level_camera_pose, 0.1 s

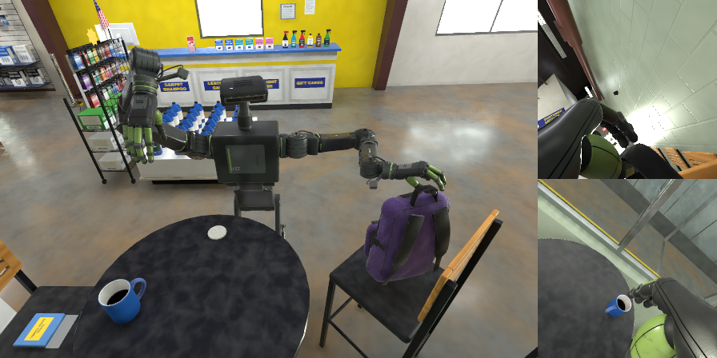R -318 347 650, 0 100 0, -3 0 -100, 96, tips 15 -12 123, 21 106 124, 4 106 125, -13 107 122, -28 104 102. L 535 569 711, 76 51 -41, -45 86 25, 15, tips 15 -32 125, 24 -61 126, 6 -62 125, -10 -40 66, -21 -39 60. Camera 744, -2 58 81, 100 4 0
R420587412500600500497500400096t500500500i500500500m500500500r500500500l500500500 L634642428576551459455586525015t500500500i500500500m500500500r500500500l500500500

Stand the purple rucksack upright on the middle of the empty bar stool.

R420587413500600500497500400096 L633646428575553460453585526000t501489497
